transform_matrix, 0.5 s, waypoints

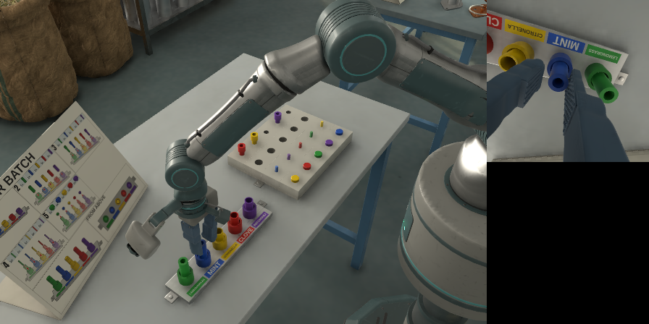R 590 325 79, -1 3 -100, 25 97 3, 28. Base. Camera 220 849 929, 31 -66 -68, -92 -40 -4
matrix: -0.967 0.254 -0.008 0.590 0.254 0.967 0.028 0.325 0.015 0.025 -1.000 0.079; gripper: 0.028
base: 0.000 0.000 0.000

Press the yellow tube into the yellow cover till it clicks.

matrix: -0.967 0.254 -0.010 0.594 0.254 0.967 0.026 0.293 0.016 0.023 -1.000 0.118
